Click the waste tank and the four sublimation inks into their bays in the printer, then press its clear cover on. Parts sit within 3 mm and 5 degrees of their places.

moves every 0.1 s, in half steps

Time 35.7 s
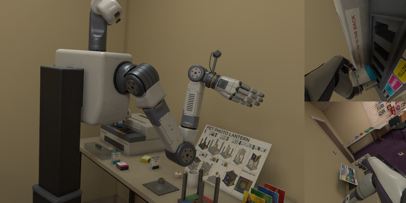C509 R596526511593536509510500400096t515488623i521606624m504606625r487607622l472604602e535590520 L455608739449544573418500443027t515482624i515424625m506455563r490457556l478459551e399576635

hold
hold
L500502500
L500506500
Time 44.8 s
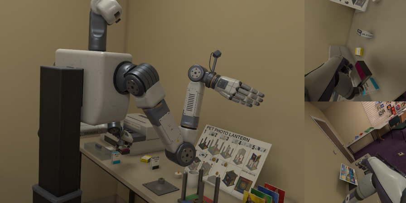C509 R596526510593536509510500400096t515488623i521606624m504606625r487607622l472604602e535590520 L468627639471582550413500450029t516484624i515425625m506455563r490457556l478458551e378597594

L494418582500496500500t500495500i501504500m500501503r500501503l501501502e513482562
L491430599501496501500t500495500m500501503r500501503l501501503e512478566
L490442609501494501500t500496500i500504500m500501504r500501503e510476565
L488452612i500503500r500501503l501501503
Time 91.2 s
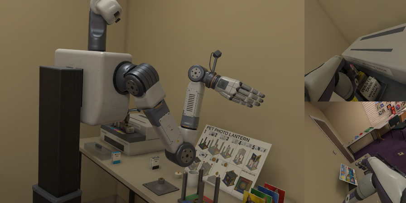C509 R596526509593536509510500400096t515488623i521606624m504606625r487607622l472604602e535590520 L467615721506594534507534406000t521456581i517449626m506457574r490460566l478461560e393566642

L496506504i501506498
L495472509i501507498e490478513
L488446522
L482432527i500502499
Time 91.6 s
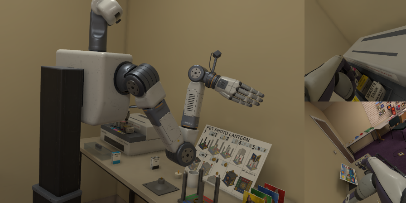C509 R597526511593536509510500400096t515488623i521606624m504606625r487607622l472604602e535590520 L465609723504595531507531405000t521456581i518455624m506457574r490460566l478461560e392563643

L470454535i500498501
L463482545i500499501
L471510539
L487526526i500498501
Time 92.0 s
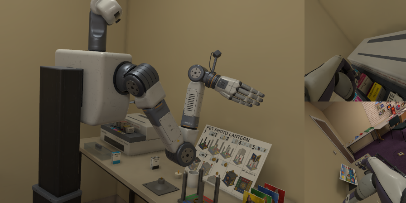C509 R596526510593536509510500400096t515488623i521606624m504606625r487607622l472604602e535590520 L460606730504595531507531405000t521456581i518454624m506457574r490460566l478461560e390560645

L497538509
L499544499
L500544494
L498552493
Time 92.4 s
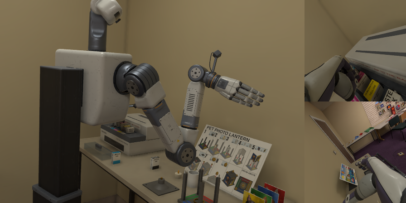C509 R596526510593536509510500400096t515488623i521606624m504606625r487607622l472604602e535590520 L460611731505594532507532405000t521456581i517449626m506457574r490460566l478461560e391563644

L498554496i500503499
L496562496
L497552500
Li500504498e501502499
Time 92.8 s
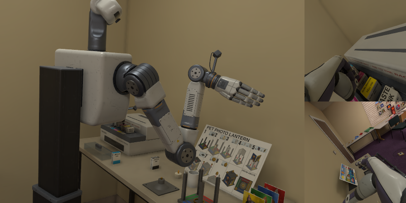C509 R596526509593536509510500400096t515488623i521606624m504606625r487607622l472604602e535590520 L460615730506594534507533406000t521456581i517449625m506457574r490460566l478461560e392564643

Li500505498
hold
Li501507498
L496522502i501507498
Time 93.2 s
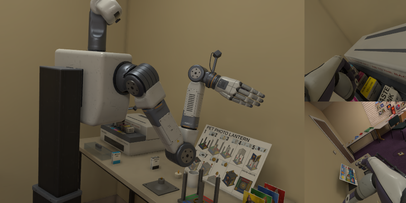C509 R596526509593536509510500400096t515488623i521606624m504606625r487607622l472604602e535590520 L460615730506594534507534406000t521456581i517449625m506457574r490460566l478461560e392564643

L496488504i501508497
L492458514
L487438523497500500500i501507498
L475444532i500498501
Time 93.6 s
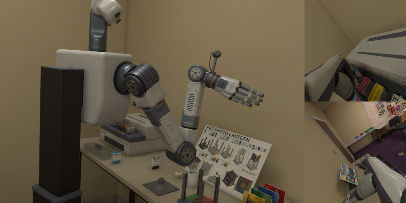C509 R597526511593536509510500400096t515488623i521606624m504606625r487607622l472604602e535590520 L458607733505595531507531405000t521456581i518456623m506457574r490460566l478461560e390561645

L464470541i499496502
L466498545i500498501
L478520532i500498501
L493532516i500498501
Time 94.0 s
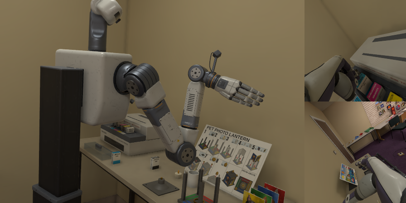C509 R596526511593536509510500400096t515488623i521606624m504606625r487607622l472604602e535590520 L453607740505595531507531405000t521456581i518453624m506457574r490460566l478461560e390559646

L497538503
L498544496
L498550493
L498556496e511514494
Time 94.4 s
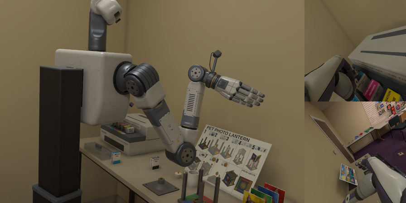C509 R596526509593536509510500400096t515488623i521606624m504606625r487607622l472604602e535590520 L453612739506594533507532406000t521456581i517449626m506457574r490460566l478461560e392561645

L497560497i500503499e511512494
L494562497
Li500505498
L496542499i500505498
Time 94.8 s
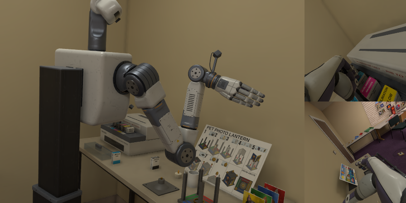C509 R596526509593536509510500400096t515488623i521606624m504606625r487607622l472604602e535590520 L453614739506594534507533406000t521456581i517449626m506457574r490460566l478461560e392562644

hold
Li501509497
L494536503
L493506504
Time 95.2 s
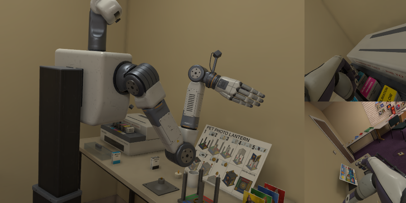C509 R596526509593536509510500400096t515488623i521606624m504606625r487607622l472604602e535590520 L453615739506594534507533406000t521456581i517450625m506457574r490460566l478461560e392562644

L492472509i501507498
L488448519i501507498
L484434526i500501500
L473456535i500499501
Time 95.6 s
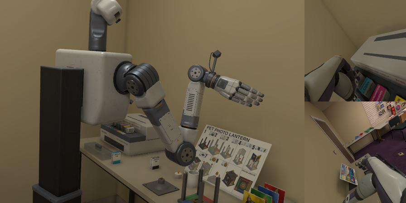C509 R596526511593536509510500400096t515488623i521606624m504606625r487607622l472604602e535590520 L450606743505595531507531405000t521456581i518455623m506457574r490460566l478461560e390558646

L464482543i499497501
L471512539
L484526526i499497501
L497536509
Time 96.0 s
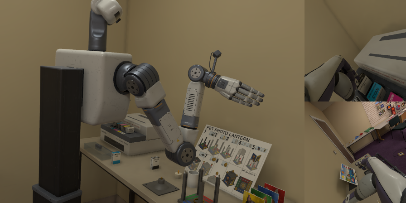C509 R597526511593536509510500400096t515488623i521606624m504606625r487607622l472604602e535590520 L446608749505595531507531405000t521456581i517453624m506457574r490460566l478461560e392557647

L499540499
L500544494
L497550494i500502500e513512495
L498554496i500502499e513512495
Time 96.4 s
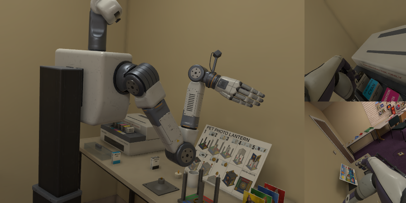C509 R596526509593536509510500400096t515488623i521606624m504606625r487607622l472604602e535590520 L446613749505594532507532405000t521456581i517449625m506457574r490460566l478461560e394559646

L497556497
L499544499
Li500501500
L497540497
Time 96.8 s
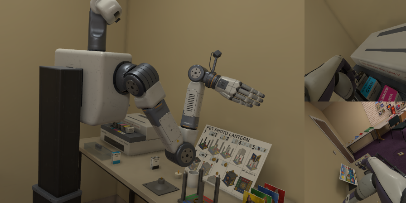C509 R596526509593536509510500400096t515488623i521606624m504606625r487607622l472604602e535590520 L446615748506594534507533406000t521456581i517449625m506457574r490460566l478461560e395560646

hold
Li501505498
L496532502i501506498
L496516504i501507498
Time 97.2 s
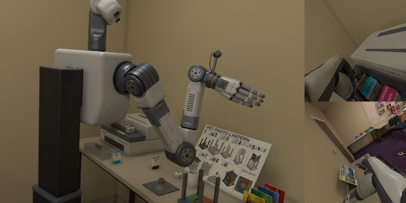C509 R596526509593536509510500400096t515488623i521606624m504606625r487607622l472604602e535590520 L446614748506594533507533406000t521456581i516448626m506457574r490460566l478461560e395560646

L496502507i501508497
L496488507i502509497
L491480486497496497500
L483474454498492490500i500503499
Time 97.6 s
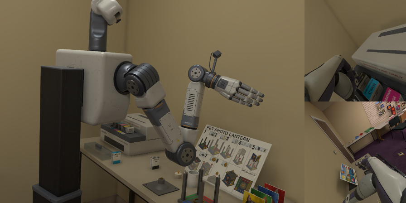C509 R597526511593536509510500400096t515488623i521606624m504606625r487607622l472604602e535590520 L445612748506595531508531405000t521456581i518457623m506457574r490460566l478461560e393559646

L471486423497486483500i499497501
L462504403495480479500e400502469
L459520395494478475500e403500463
L460528391494476472500i500498501e408498460
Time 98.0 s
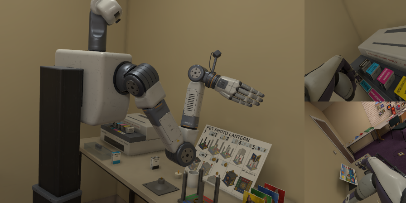C509 R596526510593536509510500400096t515488623i521606624m504606625r487607622l472604602e535590520 L439613730516594530524526407000t521456581i517453624m506457574r490460566l478461560e375559641

L462530389494476472500e417496457
L462532389494476472500e425492460
L460532391494476472500e430488461
L459536389494476472500e434484462
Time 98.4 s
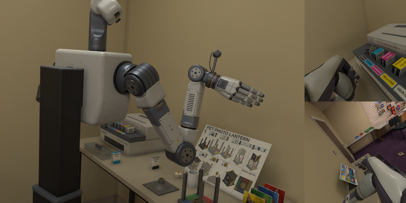C509 R596526510593536509510500400096t515488623i521606624m504606625r487607622l472604602e535590520 L432619708528591530543516411000t521456581i518452625m506457574r490460566l478461560e360558633

L460536394495476473500
L462538392494476475500
L466538402494478475500
L471538415494480478500
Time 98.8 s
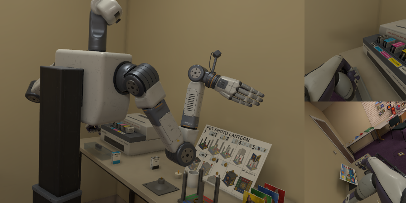C509 R596526510593536509510500400096t515488623i521606624m504606625r487607622l472604602e535590520 L425626689539586532558504419000t521456581i518452625m506457574r490460566l478461560e350555626

L480530443497486483500
L491518472
hold
hold
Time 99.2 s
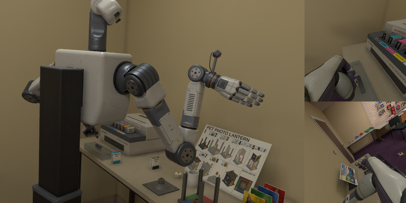C509 R596526510593536509510500400096t515488623i521606624m504606625r487607622l472604602e535590520 L423629683542585533562500421000t521456581i518452625m506457574r490460566l478461560e347555623

hold
hold
Lt500499507i499491502
Lt498508529i497472504
Lt496532542i497455502
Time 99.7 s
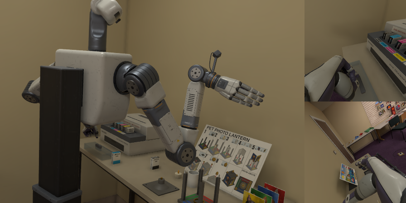C509 R596526510593536509510500400096t515488623i521606624m504606625r487607622l472604602e535590520 L423629683542585533562500421000t520458598i516439628m506457574r490460566l478461560e347555623

Lt495551535i498455499
Lt497547516i500463495l501500500
Lt498530500
hold
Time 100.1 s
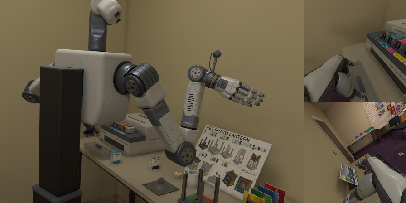C509 R596526510593536509510500400096t515488623i521606624m504606625r487607622l472604602e535590520 L423629684542585533562500421068t516509624i515396624m506457574r490460566l479461560e347555623

hold
Lt500502500
hold
hold
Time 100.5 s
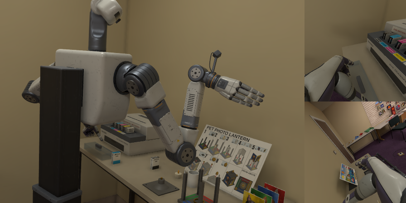C509 R596526510593536509510500400096t515488623i521606624m504606625r487607622l472604602e535590520 L423629684542585533562500421072t515512623i515394624m506457574r490460566l479461560e347555623

hold
L503518503t500491502i500511502
L507536504t500495501i500505501
L509546505t500487503i500511503m500500499r500499499l500499499
L507544507t500495500i500504500m500499500r499500500l500499500e520528497
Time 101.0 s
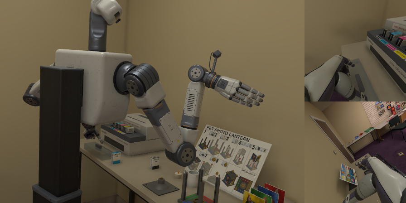C509 R596526510593536509510500400096t515488623i521606624m504606625r487607622l472604602e535590520 L424634684542585533562500421061t515505625i515401626m506457574r490460566l479461559e349560622

L506540505r500500501e518524498
L506534503499498499500i500500499m500500501r500500501l500500501
L504530501t500498499i500502499
L504522504500500500500t500496500i500504500
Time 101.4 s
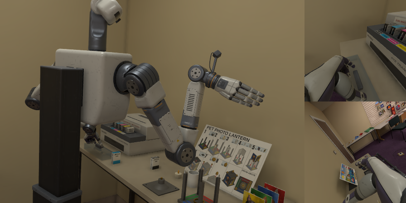C509 R596526510593536509510500400096t515488623i521606624m504606625r487607622l472604602e535590520 L425641685542585533562499422055t516501624i515406626m506456575r490460566l479461560e352564621

L503514503t500495500
Lt500495500i500505500
Lt500495500
Lt500495500i500504500
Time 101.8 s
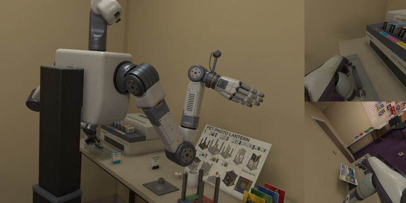C509 R596526510593536509510500400096t515488623i521606624m504606625r487607622l472604602e535590520 L426643685542585533562500421045t516495624i515413626m506456575r490460566l479461560e353566621

Lt500495500i500505500
hold
Lt500496500i500504500
Lt500496500i500505500
Li499500500
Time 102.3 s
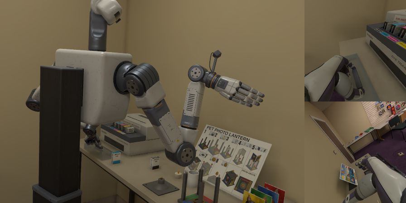C509 R596526510593536509510500400096t515488623i521606624m504606625r487607622l472604602e535590520 L426643685542585533562500421037t515489624i515417626m506456575r490460566l478461560e353566621

Lt500494500i500507500m500500499r500500499l500500499
Lt500486499i501515499m500500497r500500497l500500497
L499498501t501479497i502523496l501500497
L499482501t501479497m500500497r500500497
L500460500t501477496i502523496m500500497r500500497l501499498
L500442500i502522496m500500497l501500498
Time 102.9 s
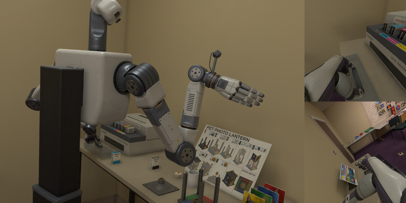C509 R596526511593536509510500400096t515488623i521606624m504606625r487607622l472604602e535590520 L425640685542585533562500421036t515489624i515420625m506456571r490460562l479460557e352564622

L501440499m500500497r500500497l500500498
L500458500m500500497r500500497l500500498
hold
L500496500t502477497m500500497r500499497l500499498
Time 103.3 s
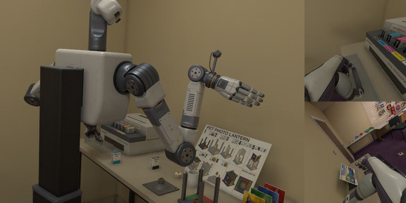C509 R596526510593536509510500400096t515488623i521606624m504606625r487607622l472604602e535590520 L426631685542585533562500421036t515489624i515420625m506456567r490460559l479460554e350559623

hold
Lm500500497l500499498
L504482504
L513454512m500499498r499499499
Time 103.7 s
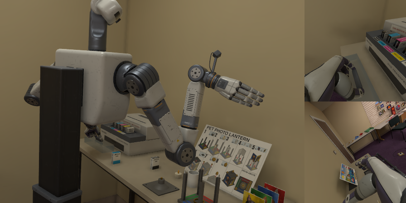C509 R596526510593536509510500400096t515488623i521606624m504606625r487607622l472604602e535590520 L426630686542585533562500421036t515489624i514420625m506456564r491459557l478459552e350559623

L526428530e508478524
L541420544e519486529
L551420559500502500500r500498499l500499499
L556424566
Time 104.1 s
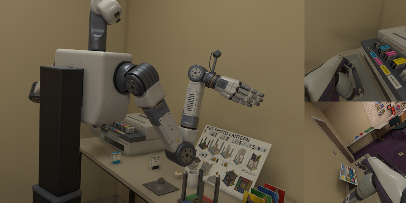C509 R596526510593536509510500400096t515488623i521606624m504606625r487607622l472604602e535590520 L434615695542585532561500421036t515489624i514420625m506455563r490457556l478458551e353557628

L556430572
L557434573500502500500
L559438578
L559442580501502499500e572512538
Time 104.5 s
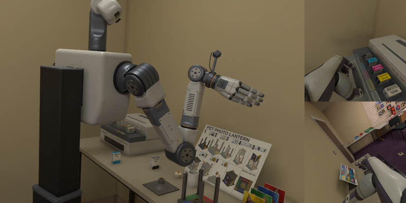C509 R596526510593536509510500400096t515488623i521606624m504606625r487607622l472604602e535590520 L445603709542585532560500420036t515489624i514420625m506455563r490457556l478458551e364560634

L559452583501502499500e580508540
L560460587e585504539
L556486583
L549518576501502499500
